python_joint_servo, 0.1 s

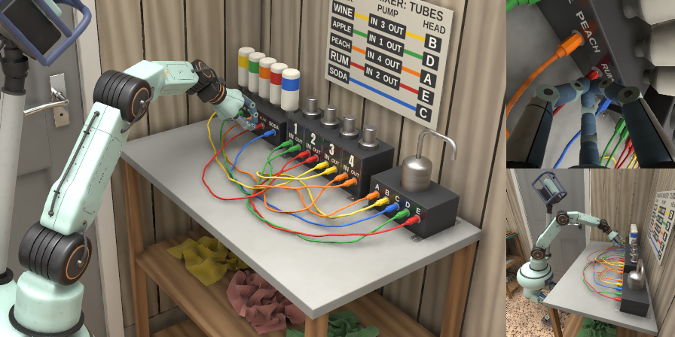R joints -30 22 75 -49 39 116, 684 246 65, 72 -5 -69, 34 -84 42, 1, tips 0 -9 147, 4 3 146, -11 2 148. Torso joints 25. Base. Camera -453 -1343 975, 51 71 -48, 82 -58 1
arm.servo_j([-0.520, 0.379, 1.308, -0.862, 0.676, 2.025])
arm.gripper.move(0.001)
arm.move_thumb(0.000, -0.009, 0.147)
arm.move_index(0.004, 0.003, 0.146)
arm.move_middle(-0.011, 0.002, 0.148)
torso.move(0.025)
base.move(0.000, 0.000, 0.000)

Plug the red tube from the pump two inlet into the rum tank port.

arm.servo_j([-0.499, 0.358, 1.347, -0.838, 0.604, 2.052])
arm.gripper.move(0.000)
arm.move_thumb(0.000, -0.001, 0.143)
arm.move_index(-0.002, -0.001, 0.142)
arm.move_middle(0.003, -0.001, 0.142)
